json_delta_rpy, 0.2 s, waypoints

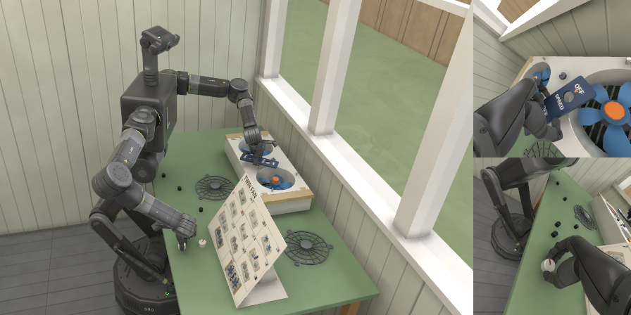R 203 -397 818, 0 0 -100, -13 99 0, 22, tips 16 27 124, 24 65 126, 6 64 126, -10 43 56, -22 42 51. L 469 78 934, 0 0 -100, -24 -97 0, 32, tips 16 -15 109, 16 -79 109, 7 -45 63, -10 -42 56, -22 -41 51. Base. Camera 450 -1569 2006, -4 84 -54, 99 9 6

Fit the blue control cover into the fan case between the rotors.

{"right": {"position": {"x": 0.1, "y": 0.0, "z": 0.2}, "grip": 0.07, "thumb": {"thumb_x": 2.2, "thumb_y": 16.9, "thumb_z": -5.0}, "index": {"index_x": -1.7, "index_y": -10.2, "index_z": -3.0}, "middle": {"middle_x": 0.0, "middle_y": -6.1, "middle_z": -2.2}, "ring": {"ring_x": -0.1, "ring_y": 0.3, "ring_z": -0.2}, "little": {"little_x": 0.3, "little_y": 0.0, "little_z": 0.0}}, "left": {"position": {"x": 13.1, "y": 24.5, "z": 0.2}, "rotation": {"roll": 0.1, "pitch": 0.0, "yaw": 15.5}, "grip": 0.18, "thumb": {"thumb_x": 0.4, "thumb_y": -5.2, "thumb_z": -0.6}, "index": {"index_x": 0.6, "index_y": 5.0, "index_z": -0.8}, "middle": {"middle_x": 0.0, "middle_y": 0.0, "middle_z": -0.1}, "ring": {"ring_x": -0.1, "ring_y": 0.6, "ring_z": 0.5}, "little": {"little_x": 0.3, "little_y": 0.0, "little_z": 0.0}}}
